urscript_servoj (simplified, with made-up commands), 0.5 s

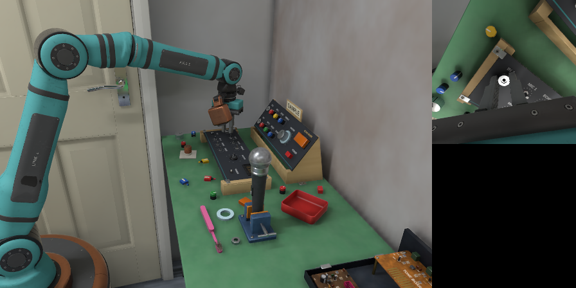R joints -36 19 89 0 72 149, 688 461 55, 0 0 -100, 92 -38 0, 19. Camera 730 -729 571, -7 90 -44, 100 7 -1
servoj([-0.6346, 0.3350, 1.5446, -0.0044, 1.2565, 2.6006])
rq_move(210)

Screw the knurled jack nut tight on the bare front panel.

servoj([-0.6347, 0.3344, 1.5451, -0.0045, 1.2581, 2.4836])
rq_move(175)
